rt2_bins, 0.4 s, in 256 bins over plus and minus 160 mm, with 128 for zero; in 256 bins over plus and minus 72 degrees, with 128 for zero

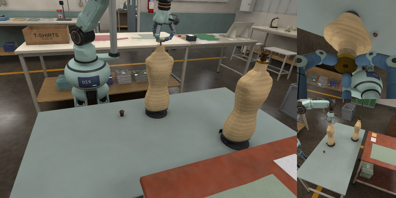R 417 383 443, -14 2 -99, -16 -99 0, 35, tips 0 -27 133, 22 13 132, -22 13 132. Base. Camera 1302 21 635, -82 29 -49, 31 95 3

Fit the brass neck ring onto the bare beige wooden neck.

0 128 128 120 128 128 128 218 128 128 128 128 128 128 128 128 128 128 128 128
